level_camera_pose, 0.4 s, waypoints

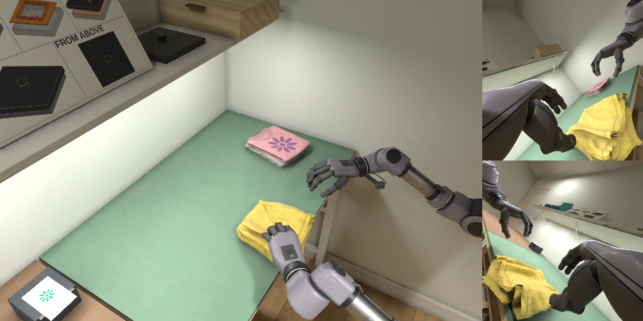R 252 818 908, -67 73 -16, -71 -69 -17, 47, tips 15 17 124, 23 78 125, 5 79 125, -14 79 122, -35 79 109. L 118 819 687, -16 73 67, 16 69 -71, 48, tips 15 -15 124, 23 -78 125, 5 -79 125, -14 -79 122, -35 -79 109. Base. Camera 938, 0 61 79, 100 -1 0
R563705477433573484429431483047t500500500i500500500m500500500r500500500l500500500 L530705422484573567516569429048t500500500i500500500m500500500r500500500l500500500 B500500500

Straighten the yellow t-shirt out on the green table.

R572719472419555480447416488047t500501500i500498500m500498500r500498500l500498500 L538719416481555581513584446046t500498500i500502500m500501500r500502500l500501500
